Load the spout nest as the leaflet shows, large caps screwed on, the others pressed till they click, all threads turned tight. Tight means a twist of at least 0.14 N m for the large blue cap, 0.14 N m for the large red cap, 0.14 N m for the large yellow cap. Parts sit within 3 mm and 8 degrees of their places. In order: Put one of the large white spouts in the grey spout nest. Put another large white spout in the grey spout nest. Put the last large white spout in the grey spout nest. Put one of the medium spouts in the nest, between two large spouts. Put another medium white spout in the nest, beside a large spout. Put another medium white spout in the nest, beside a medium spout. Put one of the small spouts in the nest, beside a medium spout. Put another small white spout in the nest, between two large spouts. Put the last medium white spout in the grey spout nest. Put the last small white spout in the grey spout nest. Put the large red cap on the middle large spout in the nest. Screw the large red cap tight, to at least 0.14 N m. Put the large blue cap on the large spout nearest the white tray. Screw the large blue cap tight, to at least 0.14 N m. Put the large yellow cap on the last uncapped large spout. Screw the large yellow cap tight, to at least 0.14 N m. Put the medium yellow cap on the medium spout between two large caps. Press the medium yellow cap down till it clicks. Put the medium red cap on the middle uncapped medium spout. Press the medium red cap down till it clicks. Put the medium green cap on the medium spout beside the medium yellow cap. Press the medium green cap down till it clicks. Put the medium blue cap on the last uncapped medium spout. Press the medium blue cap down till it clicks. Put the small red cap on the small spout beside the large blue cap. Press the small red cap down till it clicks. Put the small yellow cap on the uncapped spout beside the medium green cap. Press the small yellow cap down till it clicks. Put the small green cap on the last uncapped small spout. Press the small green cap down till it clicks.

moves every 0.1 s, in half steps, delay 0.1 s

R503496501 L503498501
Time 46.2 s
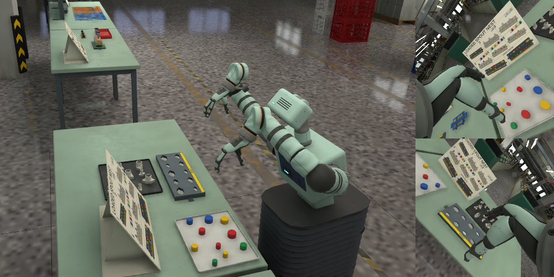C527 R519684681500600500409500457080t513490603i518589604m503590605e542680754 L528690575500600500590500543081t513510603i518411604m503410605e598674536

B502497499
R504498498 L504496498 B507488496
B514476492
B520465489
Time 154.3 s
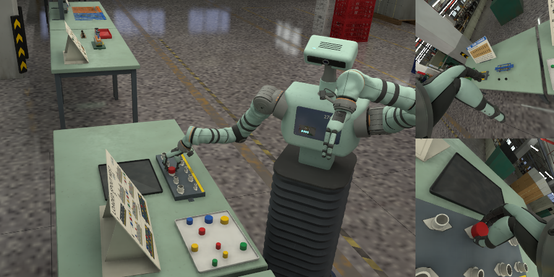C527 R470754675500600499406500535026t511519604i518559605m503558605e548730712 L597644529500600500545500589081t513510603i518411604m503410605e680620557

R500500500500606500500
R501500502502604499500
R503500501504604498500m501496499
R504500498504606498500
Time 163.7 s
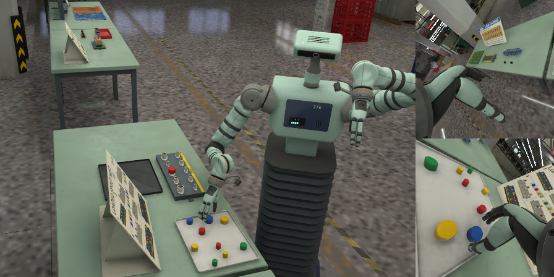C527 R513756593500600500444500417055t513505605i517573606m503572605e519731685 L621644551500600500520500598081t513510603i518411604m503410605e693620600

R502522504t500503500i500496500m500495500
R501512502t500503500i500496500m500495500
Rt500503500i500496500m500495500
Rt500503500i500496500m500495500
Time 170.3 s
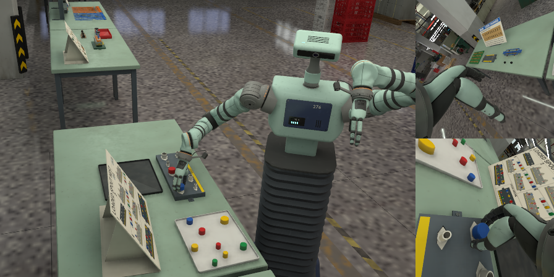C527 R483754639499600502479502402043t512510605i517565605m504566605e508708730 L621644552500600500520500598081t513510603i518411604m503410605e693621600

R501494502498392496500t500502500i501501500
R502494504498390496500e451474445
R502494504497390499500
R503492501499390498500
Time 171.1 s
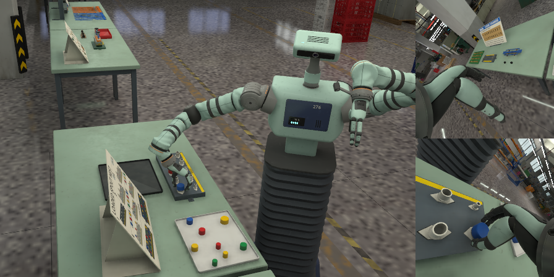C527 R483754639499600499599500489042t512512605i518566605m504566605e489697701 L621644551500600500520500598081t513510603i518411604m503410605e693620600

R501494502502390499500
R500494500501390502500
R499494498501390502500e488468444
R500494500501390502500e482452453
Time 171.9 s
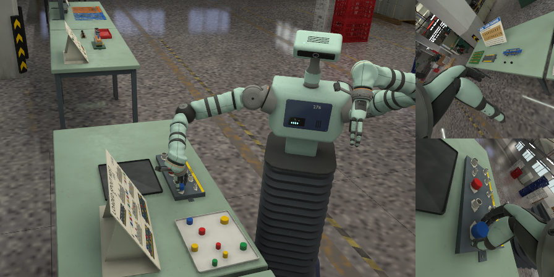C527 R482753639500600500525500597042t512512605i518566605m504566605e485687684 L621644551500600500520500598081t513510603i518411604m503410605e693620600

hold
hold
R504498500500500500500e504512498
Re508526503
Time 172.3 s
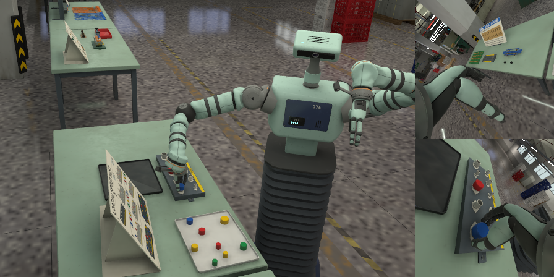C527 R482753639500600500525500597042t512512605i518566605m504566605e485688684 L621644551500600500520500598081t513510603i518411604m503410605e693620600

Re510534504
R502496504t500505500i500495500m500495500
R502498504502502499500
Rt500505500i500495500m500495500
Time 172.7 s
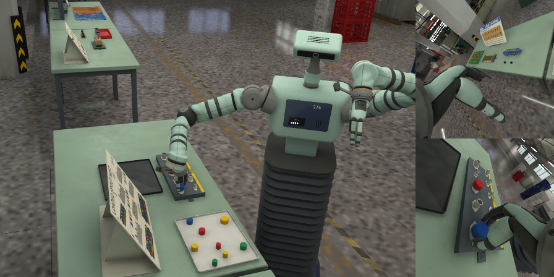C527 R482753639500600500525500597037t513514605i518564605m504564605e486691685 L621644551500600500520500598081t513510603i518411604m503410605e693620600

R503496503500498500500t500505500i500495500m500495500
Rt500505500i500495500m500495500
Rt500499500i500495500m500495500
Rt500504499i500498499m500499499
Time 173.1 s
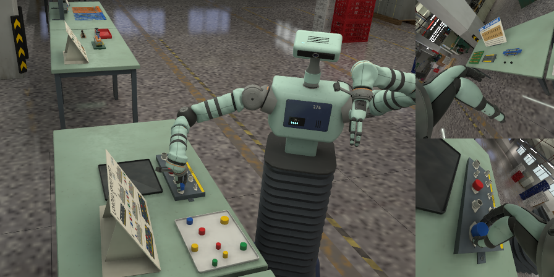C527 R482753639501600500524499597029t513517605i518559606m504559605e486691685 L621644551500600500520500598081t513510603i518411604m503410605e693620600

Rt501511498i499495499m500499499
R503498501500526500500t501518496i499493498m500498499
R503500501500570500500t501518496i499491498m500496499
R501500502500598500500i500489497m500494498e501504517
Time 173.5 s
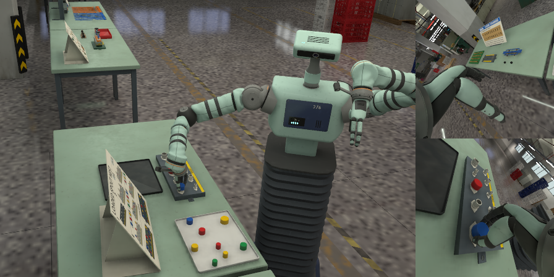C527 R482753639501600500540499592027t512519604i518559605m503559605e486691685 L621644551500600500520500598081t513510603i518411604m503410605e693620600

R502502504500608500500
R503502503500608500500t502516496i499489497
R503500503498608501500
R503500503498608501500e509506572
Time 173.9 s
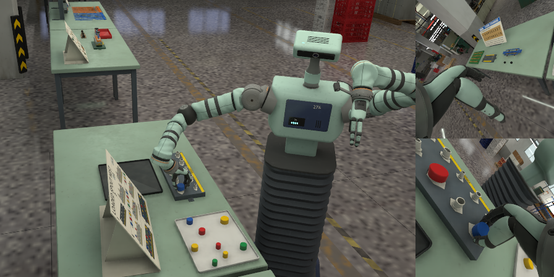C527 R482754639500600500594500534026t512519604i518558605m503558605e486691695 L621644551500600500520500598081t513510603i518411604m503410605e693620600

R503500503500610500500
R503500503500608500500
R503500503498608501500
R503500503498608501500
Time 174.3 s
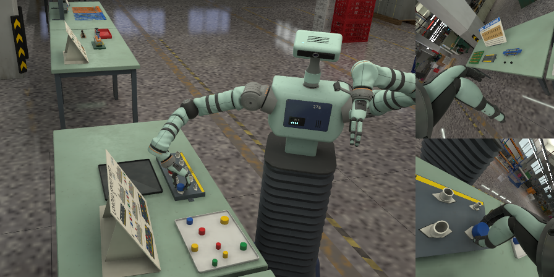C527 R482754639500600500588500452026t511519604i518558605m503558605e490690714 L621644551500600500520500598081t513510603i518411604m503410605e693620600

R502500504498608501500
R502502504498608501500e523480566
R502502504498604501500t504517496e516474549
R505502502498600501500e533524543
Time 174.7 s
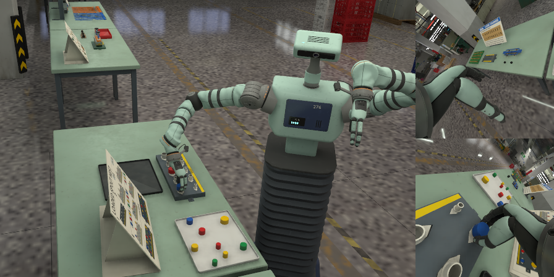C527 R482754639500600501524501403026t512520604i518559605m503559605e494685728 L621644551500600500520500598081t513510603i518411604m503410605e693620600

R507502501498600501500e557584537
R503500503499606503500
R503500501499610503500
R503500501499612503500e573624456
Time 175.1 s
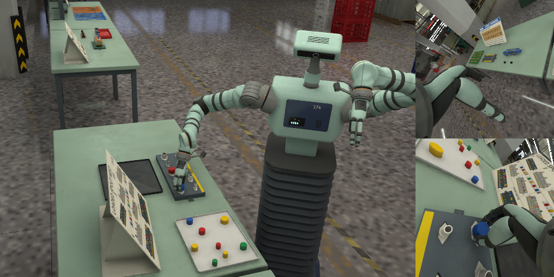C527 R482754639500600501448501415026t513520604i518559605m503559605e507706731 L621644551500600500520500598081t513510603i518411604m503410605e693620600

R503500501501612502500
R503500501501592502500
R504500500502548504500
hold
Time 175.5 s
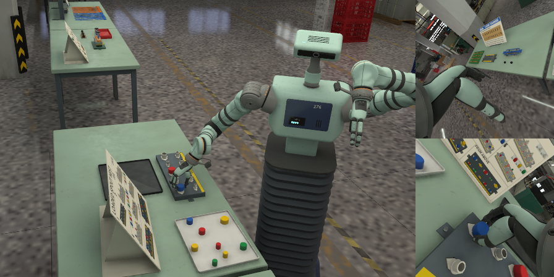C527 R482754639500600500404500471026t513520604i518559605m503559605e520725718 L621644551500600500520500598081t513510603i518411604m503410605e693620600

hold
hold
Rt501509498i500493499m500496500
Rt500502500i500499500m500499500
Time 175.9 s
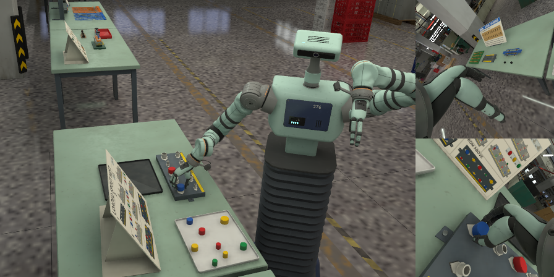C527 R483754639499600500404499473027t513520604i518560605m503559605e520726718 L621644552500600500520500598081t513510603i518411604m503410605e693620600

R503498501t500499500i500501500m500501500
R501498502500492500500t500498500i500501500m500501500
R501498502500456500500t500498500i500502500m500502500
R501496502500416500500t500498500i500502500m500503500
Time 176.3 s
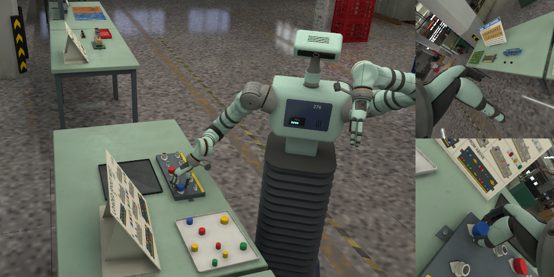C527 R482754639499600501408499460031t513518605i518562605m503561605e517721722 L621644551500600500520500598081t513510603i518411604m503410605e693620600

R502494504500396500500t500494500i500506500m500506500
R503492503499392498500i500504500m501504500
R505494502499392498500t500496500m501503500e430374519
R503496503499392498500e430376488
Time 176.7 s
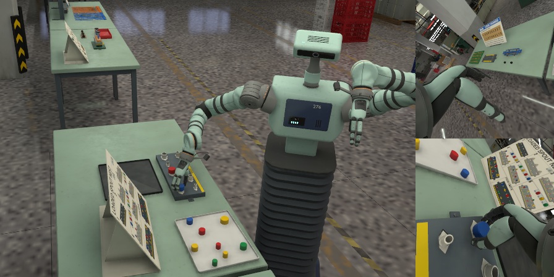C527 R483754640499600501466501406041t513513605i518566605m503566605e501695732 L621644552500600500520500598081t513510603i518411604m503410605e693620600

R498496501499398498500e443406468
R496494500498404501500
R500492500497400499500
R504494500498394496500
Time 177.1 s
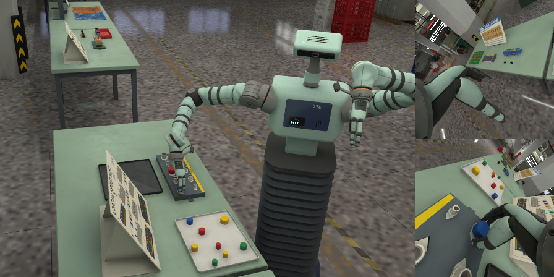C527 R482754640499600500540501409041t513512605i518566605m504566605e493685725 L621644551500600500520500598081t513510603i518411604m503410605e693620600

R504494500499390498500
R502494499500392500500
R502494499500392500500
R504494500500392500500
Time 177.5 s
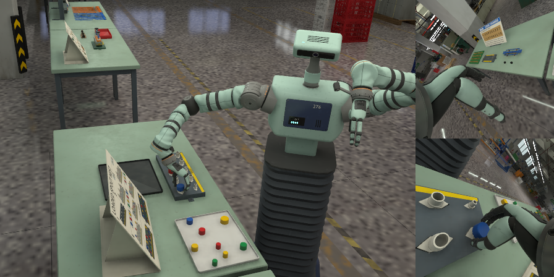C527 R482754640500600499591500458041t513512605i518566605m504566605e489689713 L621644551500600500520500598081t513510603i518411604m503410605e693620600

R504494500502392499500
R503494501503390501500
R501496502501390502500
R501496502500392500500
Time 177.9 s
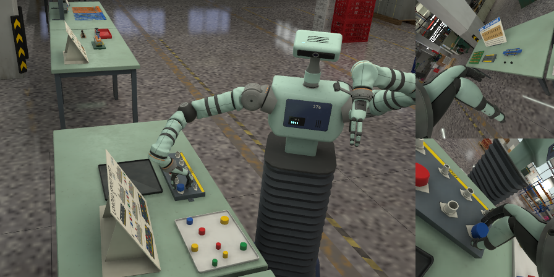C527 R482754639501600499588500547041t513512605i518566605m504566605e486690692 L621644551500600500520500598081t513510603i518411604m503410605e694620600

R503496501501392502500
R502496499501394502500e496486460
R502496499503428501500
R503494501503472501500
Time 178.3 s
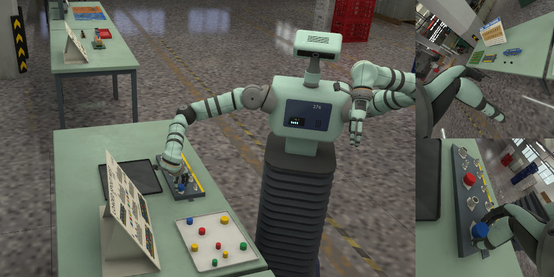C527 R482754639501600500537499593041t513512605i518566605m504566605e485688684 L621644551500600500520500598081t513510603i518411604m503410605e693620600

hold
hold
hold
hold
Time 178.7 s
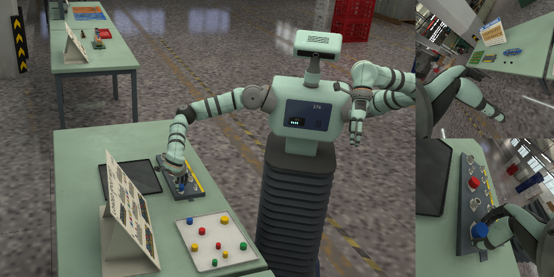C527 R482754639501600501534499594041t513512605i518566605m504566605e485688684 L621644552500600500520500598081t513510603i518411604m503410605e693620600

Re505516502
Rt500505500i500497500m500497500
R502496504498502501500t500506500i500495500m500495500
R501496502m500495500
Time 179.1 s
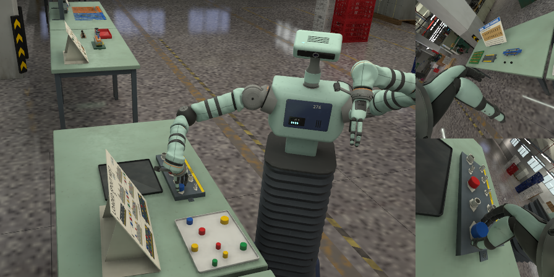C527 R482754639501600500535500594036t513515605i518564605m504564605e486690685 L621644551500600500520500598081t513510603i518411604m503410605e693620600

Rt499505500i500495500m500495500
R503496501500498500500t499505500i500495500m500495500
Rt499500500i500499500m500495500
Rt500501500i499499500m500499500
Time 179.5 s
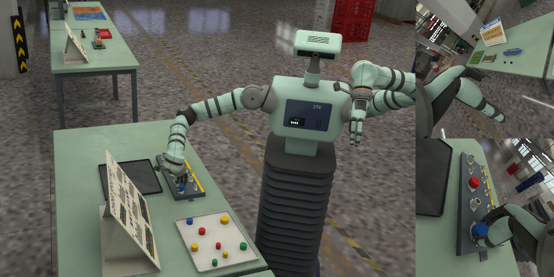C527 R482754639501600500534500594029t513518605i518560606m504559606e486690685 L621644551500600500520500598081t513510603i518411604m503410605e693620600

Rt501510498i499494499m500498499
R501498502500510500500t502518495i499490497m500497498
R501498502500550500500t501516496e502508506
R503500503498590501500t501516496i500489498m500495499
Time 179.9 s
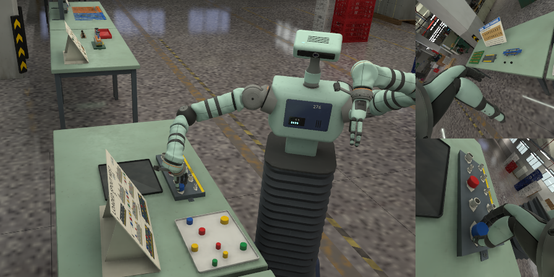C527 R482754639501600500550500587027t513520604i518560605m503559605e486691685 L621644551500600500520500598081t513510603i518411604m503410605e693620600

R503502503500606500500t502516496i500488498m500494499
R502500504500608500500t502518495i500487497m500494498
R502500504500608500500t503521494i499486496m500493498
R503502503498608501500
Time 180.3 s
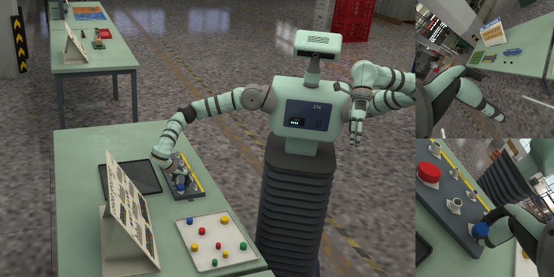C527 R482754639500600500597500522026t511520604i518559605m503558605e486690695 L621644552500600500520500598081t513510603i518411604m503410605e693620600

R503502503498608501500
R502500504499608498500e516500584
R502500504499608498500
R502502504498608501500
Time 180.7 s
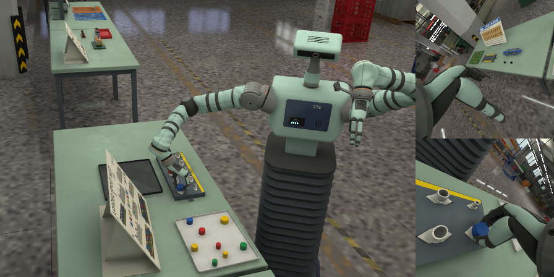C527 R482754639500600500582500443026t511520604i518559605m503558605e489688713 L621644551500600500520500598081t513510603i518411604m503410605e693620600

R502502504499608503500
R502502504499606503500
R502502504499596503500e504448535
R505502502497586499500e510482528
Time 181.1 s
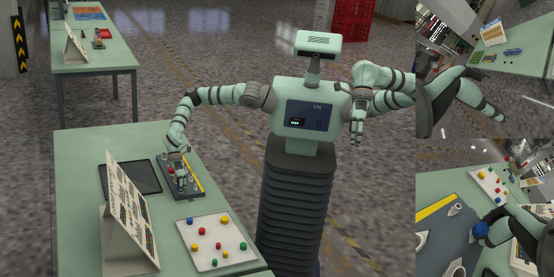C527 R482754639498600501517502401026t512520604i518559605m503558605e492679725 L621644551500600500520500598081t513510603i518411604m503410605e693620600

R507502501497586499500e536556539
R505502502500594500500
R501500502499602503500e569632514
R501500502499608503500
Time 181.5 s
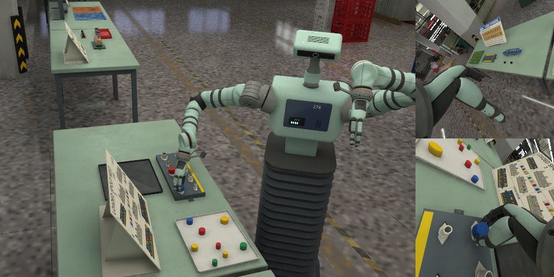C527 R482754639500600501448501414026t510520604i518559605m503559605e502698732 L621644552500600500520500598081t513510603i518411604m503410605e693620600

R503500501499602503500t506521494
R503500501501584502500
R501500502501564502500t510520494m500491497
R501500502501548502500
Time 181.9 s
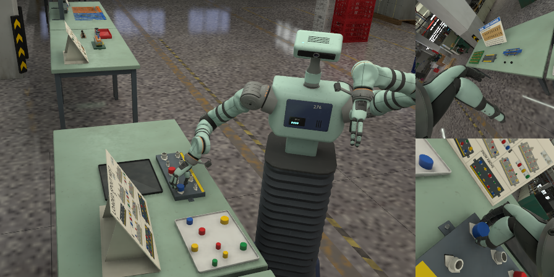C527 R482754639501600500409500458025t507521604i519559605m503559605e511715725 L621644551500600500520500598081t513510603i518411604m503410605e693620600

R503500501503532501500t513521494
R503498501503516501500
Rt515521494i497486496m501493498
hold
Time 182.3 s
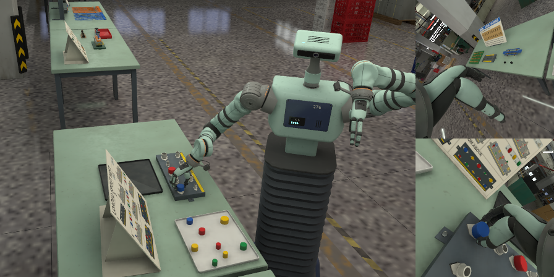C527 R482755639500600501403500476024t505521604i520559605m503558605e516723718 L621644551500600500520500598081t513510603i518411604m503410605e693620600

Rt517521494
Rt510512498i498492498m500496499
Rt499501500i501499500m499501500
Rt498499500i501501500m499502500
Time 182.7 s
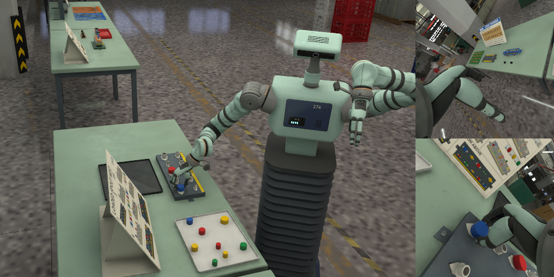C527 R482754640500600501403500476025t507520604i518560605m503557605e516723718 L621644552500600500520500598081t513510603i518411604m503410605e693620600

Rt498499500i501501500m500503500
R503492501t500498500i501502500m500503500
R503480501t501497500i501502500m500503500
R510466494500498500500t503491500i500507500m500508500
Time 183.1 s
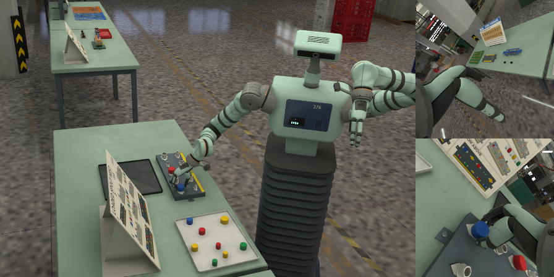C527 R482753639500600501403500477031t505518604i520562605m503561605e516723717 L621644551500600500520500598081t513510603i518411604m503410605e693620600

R527456478500492500500t505487500i499512500m500513500
R549460456500486500500t505487500i498513500m501513500
R569476436500480500500t505491500i499508500e502522438
R579488425500476500500i499503500e504520433
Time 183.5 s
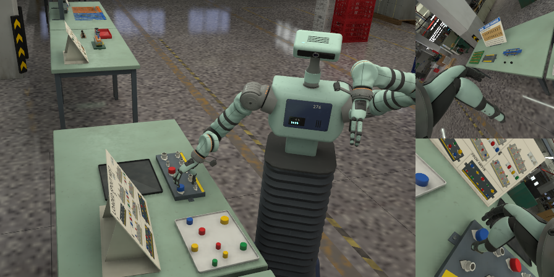C527 R492746630500600501406500467057t510505604i518575606m503574605e516727708 L621644551500600500520500598081t513510603i518411604m503410605e693620600

R583492424500474500500e511520428
R585496423500474500500e515520427
R583498424500474500500e514516425
R583498424499474498500e514510425
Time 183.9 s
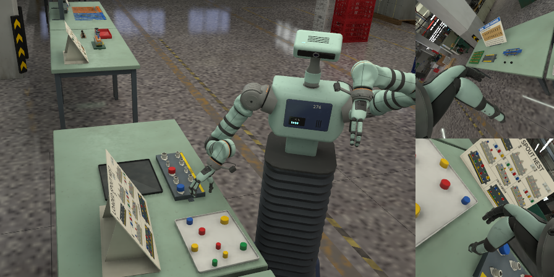C527 R510745612499600501414500449060t512503604i518575606m504575605e519731691 L621644551500600500520500598081t513510603i518411604m503410605e693620600

R583502424499474498500
R575512430499476498500
R563524443497480499500
R545530462497484499500
